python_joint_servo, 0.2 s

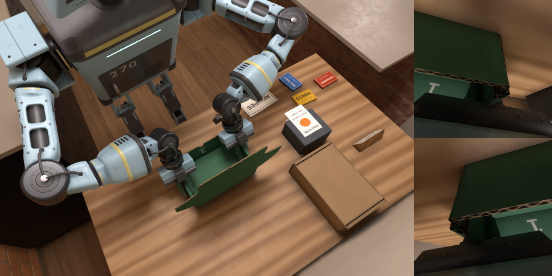R joints 102 25 -108 113 38 -81 105, 482 -89 809, 52 -7 -85, 9 100 -3, 16. L joints 102 38 -108 117 37 -71 90, 492 145 808, 51 -2 -86, 6 100 2, 16. Torso joints 426. Base. Camera 765 -144 1668, -42 23 -88, 57 82 -6
right.servo_j([1.783, 0.436, -1.888, 1.972, 0.669, -1.420, 1.826])
right.gripper.move(0.016)
left.servo_j([1.787, 0.657, -1.887, 2.036, 0.644, -1.234, 1.579])
left.gripper.move(0.016)
torso.move(0.426)
base.move(0.000, 0.000, 0.000)

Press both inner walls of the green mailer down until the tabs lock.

right.servo_j([1.778, 0.434, -1.908, 1.968, 0.629, -1.422, 1.852])
left.servo_j([1.771, 0.666, -1.894, 2.040, 0.585, -1.225, 1.600])
torso.move(0.424)
